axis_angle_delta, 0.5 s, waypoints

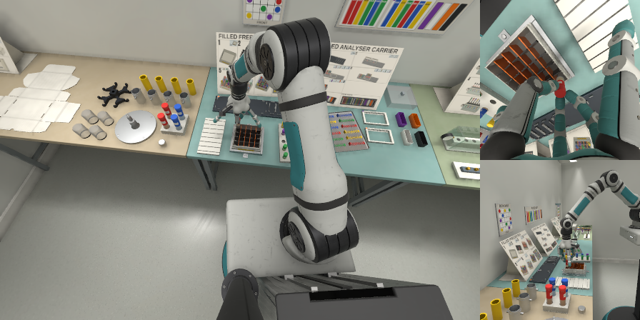R 607 162 104, 0 0 -100, 99 -17 0, 16, tips 0 -16 147, 106 -34 135, 10 13 147, -9 13 147, -102 -33 138. Base. Camera 6 185 855, 45 -2 -89, -5 -100 0

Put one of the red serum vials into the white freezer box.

position: 0.0 -0.1 -1.3; rotation: -0.80 -0.60 0.00 0.7; gripper: 0.1; thumb: 0.0 0.4 -0.2; index: 0.0 0.0 0.0; middle: -0.2 -0.2 -0.1; ring: 0.2 -0.4 -0.2; little: -0.1 0.0 -0.1
base: 0.0 0.0 0.0
